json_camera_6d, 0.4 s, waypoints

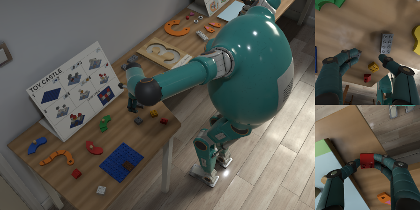R 535 -465 1921, 0 64 77, -81 45 -38, 28, tips 0 -23 146, 12 22 147, -12 22 147. L -102 1 1456, -1 63 77, 36 -72 59, 48, tips 0 35 146, 12 -30 147, -12 -30 147. Base. Camera 1195, 1 -64 -77
{"right": {"position": [0.535, -0.465, 1.921], "rotation": [0.586, 0.624, -0.516, -0.810, 0.448, -0.378], "gripper": 0.028, "thumb": [0.000, -0.023, 0.146], "index": [0.012, 0.022, 0.147], "middle": [-0.012, 0.022, 0.147]}, "left": {"position": [-0.102, 0.001, 1.456], "rotation": [-0.933, -0.282, 0.224, 0.360, -0.721, 0.592], "gripper": 0.048, "thumb": [0.000, 0.035, 0.146], "index": [0.012, -0.030, 0.147], "middle": [-0.012, -0.030, 0.147]}, "base": [0.000, 0.000, 0.000]}

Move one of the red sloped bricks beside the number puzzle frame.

{"right": {"position": [0.535, -0.464, 1.922], "rotation": [0.586, 0.624, -0.517, -0.810, 0.447, -0.379], "gripper": 0.011, "thumb": [0.000, -0.004, 0.139], "index": [0.012, 0.008, 0.142], "middle": [-0.012, 0.008, 0.142]}, "left": {"position": [-0.096, -0.036, 1.506], "rotation": [-0.950, -0.243, 0.193, 0.311, -0.734, 0.604], "gripper": 0.037, "thumb": [0.000, 0.029, 0.145], "index": [0.012, -0.026, 0.146], "middle": [-0.012, -0.026, 0.146]}, "base": [0.000, 0.000, 0.000]}
